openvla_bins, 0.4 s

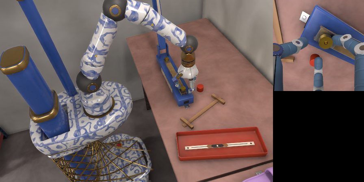R 249 -19 1097, 14 69 71, -21 -68 70, 47, tips 0 -30 146, 32 17 147, -25 14 146. Camera 1662, -15 -69 -71

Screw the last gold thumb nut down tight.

145 132 120 128 128 128 74 128 128 128 125 127 127 128 128 128
